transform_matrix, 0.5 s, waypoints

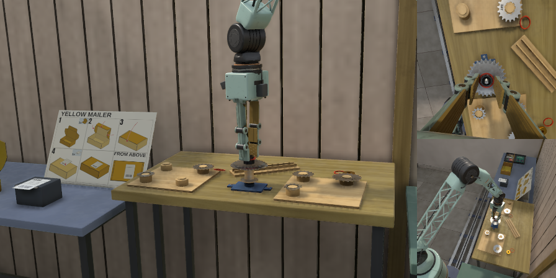R 651 -434 119, 0 0 -100, -26 -96 0, 39. Base. Camera 228 912 463, 37 -90 -21, -93 -37 -4
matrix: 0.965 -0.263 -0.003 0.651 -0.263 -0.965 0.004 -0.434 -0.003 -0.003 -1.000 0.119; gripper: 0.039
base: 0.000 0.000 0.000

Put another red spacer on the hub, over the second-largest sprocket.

matrix: 0.965 -0.263 -0.001 0.651 -0.263 -0.965 0.003 -0.434 -0.002 -0.002 -1.000 0.104; gripper: 0.030
